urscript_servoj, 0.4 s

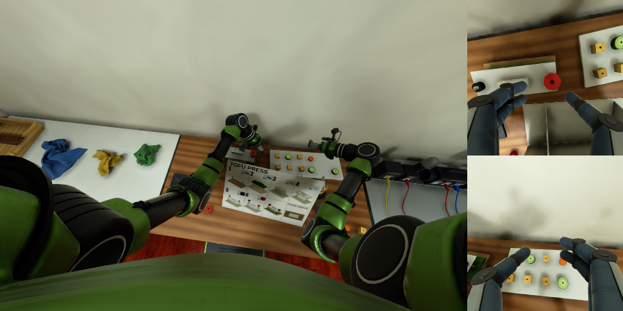R joints 32 8 97 59 -97 44, 602 -355 242, 72 11 -68, 15 -99 0, 45, tips 0 -32 145, 12 31 147, -12 31 147. L joints -20 22 74 40 -88 93, 571 -38 153, 9 -4 -99, -29 -96 1, 59, tips 0 40 145, 12 -37 146, -12 -37 146. Torso joints 829. Base. Camera 100 4 956, 47 5 -88, 10 -99 0
servoj([0.5534, 0.1427, 1.6857, 1.0343, -1.6920, 0.7676]) # right
rq_move(164) # right
set_thumb([0.000, -0.032, 0.145]) # right
set_index([0.012, 0.031, 0.147]) # right
set_middle([-0.012, 0.031, 0.147]) # right
servoj([-0.3556, 0.3826, 1.2956, 0.7027, -1.5347, 1.6161]) # left
rq_move(135) # left
set_thumb([0.000, 0.040, 0.145]) # left
set_index([0.012, -0.037, 0.146]) # left
set_middle([-0.012, -0.037, 0.146]) # left
set_torso([0.829])
set_base([0.000, 0.000, 0.0000])

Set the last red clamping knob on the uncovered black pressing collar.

servoj([0.5531, 0.1444, 1.6822, 1.0337, -1.6908, 0.7669]) # right
rq_move(163) # right
servoj([-0.2555, 0.0743, 1.8273, 0.7847, -1.4459, 1.6622]) # left
rq_move(128) # left
set_thumb([0.000, 0.041, 0.145]) # left
set_index([0.012, -0.039, 0.146]) # left
set_middle([-0.012, -0.039, 0.146]) # left
set_base([0.000, 0.000, -0.0003])
